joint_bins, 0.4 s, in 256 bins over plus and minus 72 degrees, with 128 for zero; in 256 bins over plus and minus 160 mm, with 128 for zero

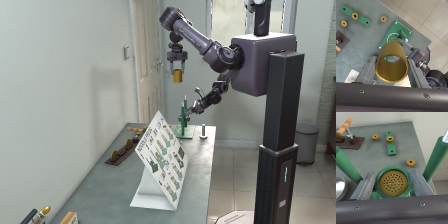R joints 87 -4 -135 98 6 -47 -65, 433 197 126, 57 63 -53, 74 -67 0, 64. L joints 139 35 -130 103 -74 36 -45, 484 206 373, 0 0 -100, -23 -97 0, 54. Torso joints 854. Base. Camera -1018 1195 809, 80 -49 -36, -53 -85 -3

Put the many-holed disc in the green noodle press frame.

129 129 129 130 127 127 128 148 127 129 128 130 129 127 129 101 128 128 128 128
